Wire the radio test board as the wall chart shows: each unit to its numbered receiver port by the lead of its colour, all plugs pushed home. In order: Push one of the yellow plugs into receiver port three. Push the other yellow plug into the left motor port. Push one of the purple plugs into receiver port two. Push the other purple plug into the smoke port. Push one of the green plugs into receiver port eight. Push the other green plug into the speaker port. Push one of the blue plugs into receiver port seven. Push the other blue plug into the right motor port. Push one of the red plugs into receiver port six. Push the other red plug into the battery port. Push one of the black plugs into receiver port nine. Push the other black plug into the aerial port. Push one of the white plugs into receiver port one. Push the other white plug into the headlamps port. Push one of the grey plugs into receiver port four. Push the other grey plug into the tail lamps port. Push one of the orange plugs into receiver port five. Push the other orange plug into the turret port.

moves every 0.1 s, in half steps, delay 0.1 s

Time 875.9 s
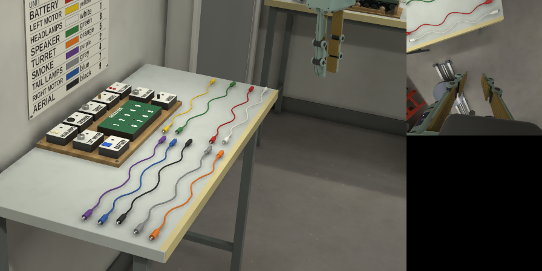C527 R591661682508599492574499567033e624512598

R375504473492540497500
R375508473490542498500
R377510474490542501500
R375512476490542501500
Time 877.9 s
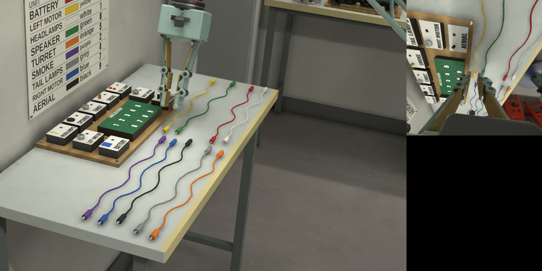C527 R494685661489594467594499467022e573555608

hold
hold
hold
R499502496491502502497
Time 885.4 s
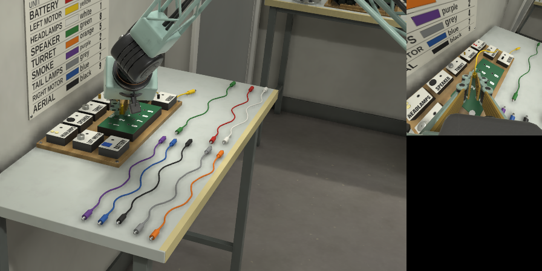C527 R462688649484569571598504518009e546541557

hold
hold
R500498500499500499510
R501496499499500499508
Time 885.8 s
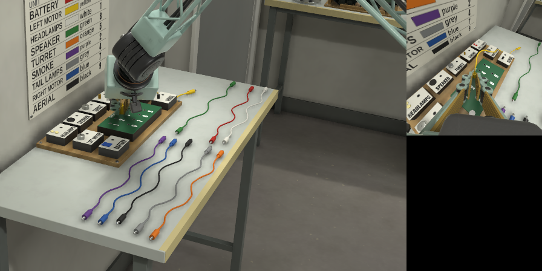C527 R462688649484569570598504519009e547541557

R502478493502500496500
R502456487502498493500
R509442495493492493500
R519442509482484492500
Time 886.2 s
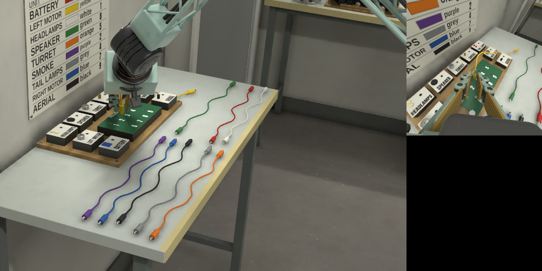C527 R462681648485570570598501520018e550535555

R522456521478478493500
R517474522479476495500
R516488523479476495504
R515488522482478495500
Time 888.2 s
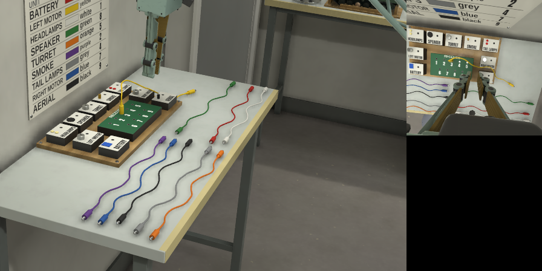C527 R479669679497600500526500597022e563558600

R523510546499452469500
R523510546502452466500
R527514551506446465500
R529518552509440462500
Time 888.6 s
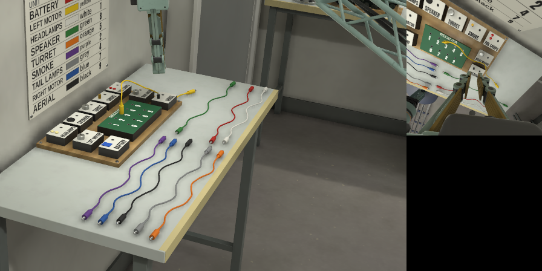C527 R484669688517598501489501599022e554583607

R533520554513436467500
R534524555514436474500
R540522559514438482500
R540532561510444491500
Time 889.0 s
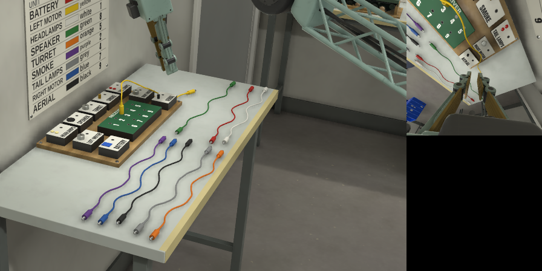C527 R491674699531593519446501584022e552584605

R533538551507460496500
R521540535506478500500
R508536517
R504522507
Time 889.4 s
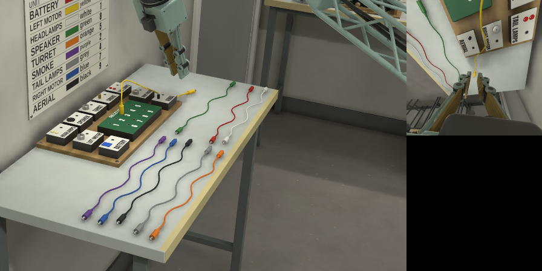C527 R496683708529592528427502569022e556578606

R501510501
hold
hold
hold
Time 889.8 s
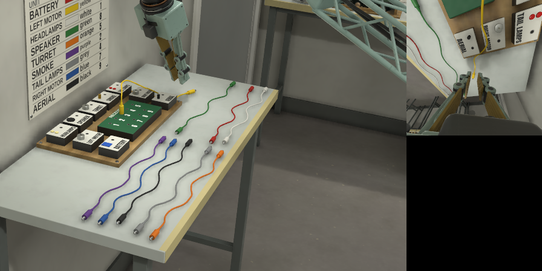C527 R497684709528591529427500568022e556577606

R501500501
R505502506507500493500
R511506512515502487500
R516516515524504478500
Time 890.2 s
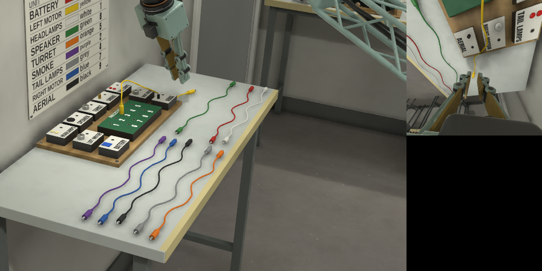C527 R497684710529590531427500568022e556578605

R522522521530504473500
R520532522533502468500
R519536524533502468500
R512540516528502472500
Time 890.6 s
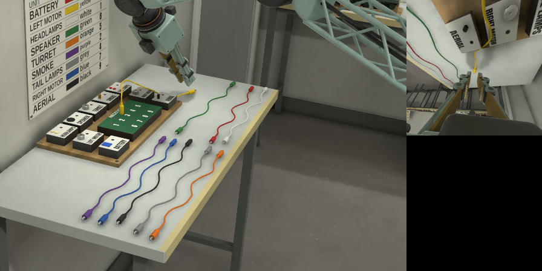C527 R502690714546575547429500570022e547590602

R508538509524502478500
R503532503515500487500
R501524501509498492478
R501512501
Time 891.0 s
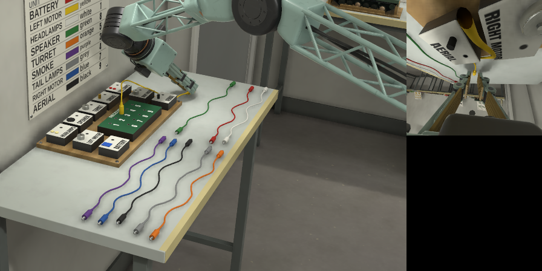C527 R503697716555563555430500571022e542601601

hold
R501502501500500500500
hold
hold
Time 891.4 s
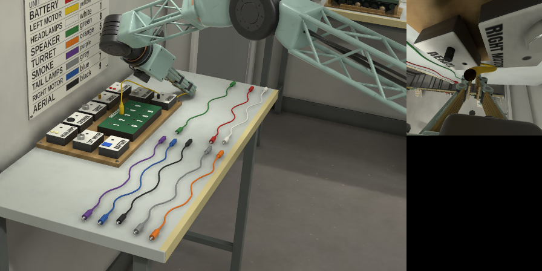C527 R503698716556561556429500571010e542602600

R500480500
R497456494499500501500
R484432477494502505500
R471424456490502509500
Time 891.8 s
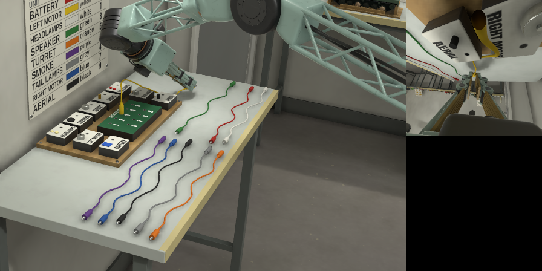C527 R502690714555563555429499571010e543595599

R455426433481508520500
R446434417470512530500
R441448411461516538500
R441458411458518543500
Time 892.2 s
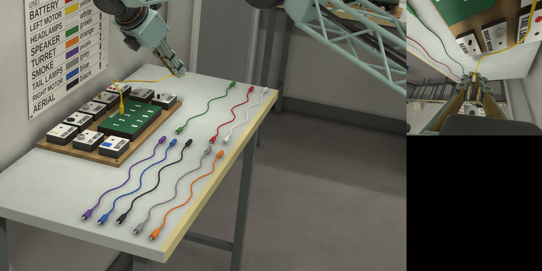C527 R491676698545580541434498575010e545580594

R442468412459518548500
R443476411459518550500
R445484410461518552500
R448490410461518555500
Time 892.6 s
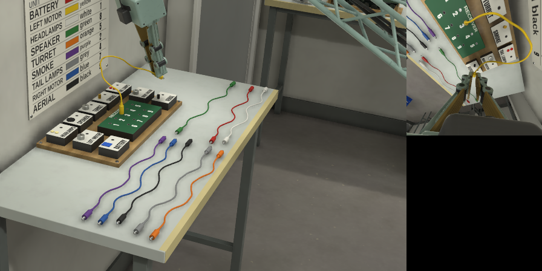C527 R479671679519597515444498583010e553564593

R449492408462518556500
R449492408465520556500
R449496408468520556500
R452500408470518557500
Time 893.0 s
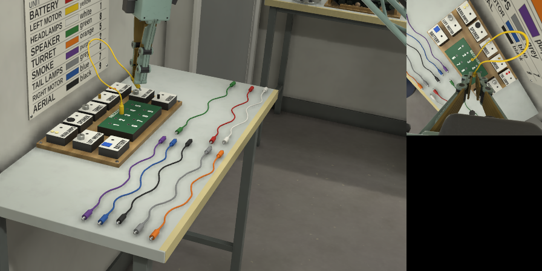C527 R468670659484598494457498590010e565546591

R457502414475516553500
R463504423479516546500
R464506427481514539500
R463510426484514533500
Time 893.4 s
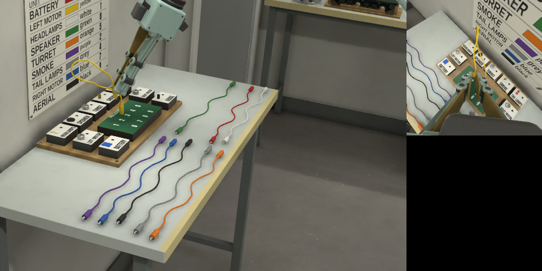C527 R461670644455588486467498594010e572536588

R460514426489514529500
R458518424495516521500
R458522430495516513500
R469532448497510506500
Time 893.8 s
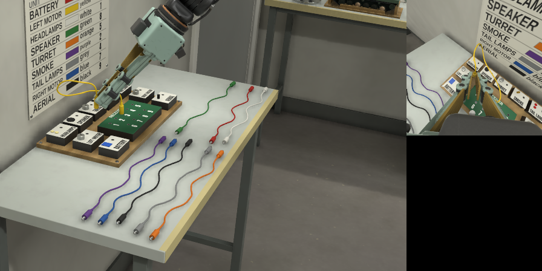C527 R451674626438577487479499598010e571530581

R484536474499506501500
R495528491
R499516499
hold
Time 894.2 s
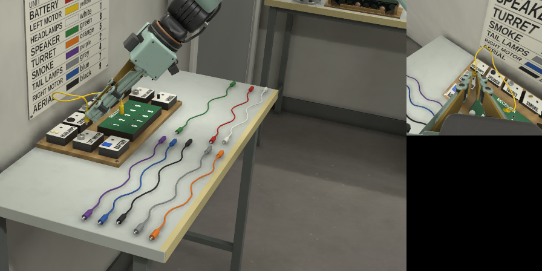C527 R449679623437577489482500598010e569532579

R500502500
hold
hold
hold
hold
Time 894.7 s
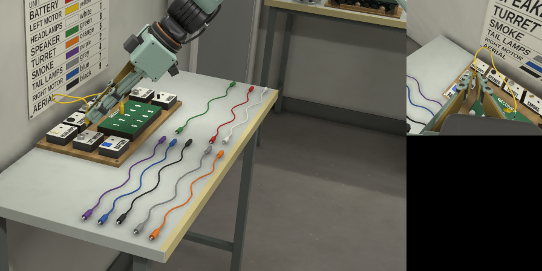C527 R449680623437577488482500598010e568533580

hold
R500508500
R500516500
R497520500
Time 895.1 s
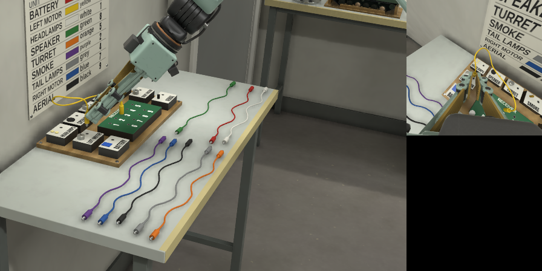C527 R449681623437577488482500598010e568534580

R500518500
R500516500
R500516500
R500516500
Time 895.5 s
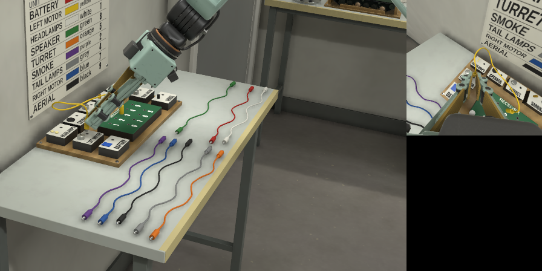C527 R449685623437577488482500598010e566536581

R500514500
R501516499
R501518499
R501520499
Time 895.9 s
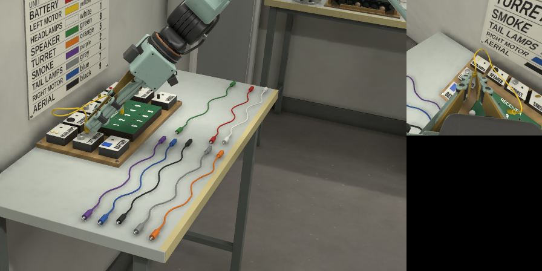C527 R449687623436576488482500598010e566537582

R500522500
R500520500
R500512500
R500504500
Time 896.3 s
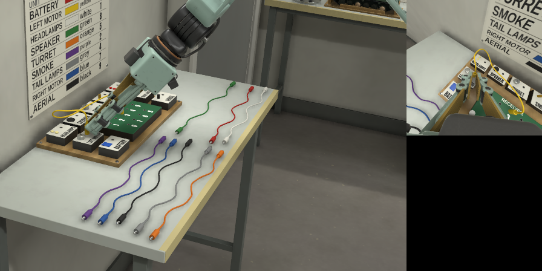C527 R449688623436576488482500598010e565538583

R501498499
R499496499
R499496499
hold
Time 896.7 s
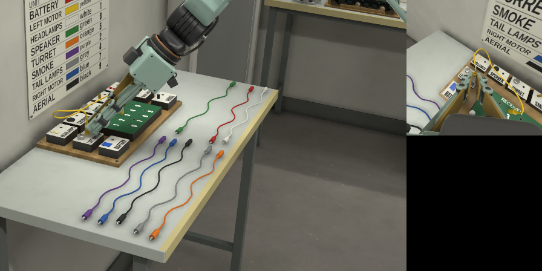C527 R449688623437577489482500598010e565537582

R500496500
R500496500500500500510
R500496500500500500508
R500494500
